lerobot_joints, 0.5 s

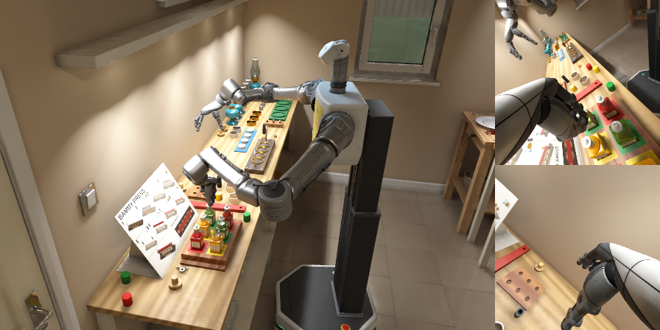R joints 48 60 -41 127 46 -89 65, 626 -245 1151, 0 0 -100, 100 0 0, 104, tips 9 -10 133, 25 112 135, 7 113 135, -11 113 131. L joints 46 63 -44 109 105 -71 -51, 566 241 1041, 0 0 -100, 13 99 0, 2, tips 17 -38 134, 27 -59 136, 7 -54 133, -11 -47 60. Torso joints 852. Base. Camera 350 1541 1915, 4 -88 -48, -100 -5 0
{"right_j1.pos": 47.5, "right_j2.pos": 60.3, "right_j3.pos": -41.2, "right_j4.pos": 126.8, "right_j5.pos": 46.4, "right_j6.pos": -88.7, "right_j7.pos": 64.9, "right_grip.pos": 100, "right_thumb_x.pos": 8.8, "right_thumb_y.pos": -10.0, "right_thumb_z.pos": 133.1, "right_index_x.pos": 24.9, "right_index_y.pos": 112.2, "right_index_z.pos": 134.9, "right_middle_x.pos": 6.5, "right_middle_y.pos": 112.7, "right_middle_z.pos": 135.3, "right_ring_x.pos": -11.4, "right_ring_y.pos": 113.1, "right_ring_z.pos": 131.3, "left_j1.pos": 46.4, "left_j2.pos": 62.9, "left_j3.pos": -44.1, "left_j4.pos": 108.7, "left_j5.pos": 104.8, "left_j6.pos": -71.4, "left_j7.pos": -51.2, "left_grip.pos": 2, "left_thumb_x.pos": 16.5, "left_thumb_y.pos": -38.3, "left_thumb_z.pos": 134.0, "left_index_x.pos": 26.8, "left_index_y.pos": -59.1, "left_index_z.pos": 135.9, "left_middle_x.pos": 7.0, "left_middle_y.pos": -53.6, "left_middle_z.pos": 133.5, "left_ring_x.pos": -10.6, "left_ring_y.pos": -46.8, "left_ring_z.pos": 60.2, "t1.pos": 852.2, "forward.pos": 0.0, "left.pos": 0.0, "turn_left.pos": 0.0}

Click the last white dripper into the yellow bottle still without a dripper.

{"right_j1.pos": 46.6, "right_j2.pos": 61.1, "right_j3.pos": -40.7, "right_j4.pos": 126.2, "right_j5.pos": 46.8, "right_j6.pos": -87.4, "right_j7.pos": 64.0, "right_grip.pos": 100, "right_thumb_x.pos": 8.8, "right_thumb_y.pos": -9.9, "right_thumb_z.pos": 133.1, "right_index_x.pos": 24.9, "right_index_y.pos": 112.2, "right_index_z.pos": 134.9, "right_middle_x.pos": 6.5, "right_middle_y.pos": 112.7, "right_middle_z.pos": 135.4, "right_ring_x.pos": -11.4, "right_ring_y.pos": 113.1, "right_ring_z.pos": 131.4, "left_j1.pos": 47.2, "left_j2.pos": 62.0, "left_j3.pos": -44.6, "left_j4.pos": 108.7, "left_j5.pos": 104.1, "left_j6.pos": -71.5, "left_j7.pos": -50.1, "left_grip.pos": 0, "left_thumb_x.pos": 12.5, "left_thumb_y.pos": -45.3, "left_thumb_z.pos": 132.0, "left_index_x.pos": 23.8, "left_index_y.pos": -50.1, "left_index_z.pos": 132.9, "left_middle_x.pos": 7.0, "left_middle_y.pos": -55.6, "left_middle_z.pos": 134.5, "left_ring_x.pos": -10.6, "left_ring_y.pos": -46.2, "left_ring_z.pos": 60.3, "t1.pos": 852.2, "forward.pos": -12.1, "left.pos": 57.8, "turn_left.pos": 5.7}
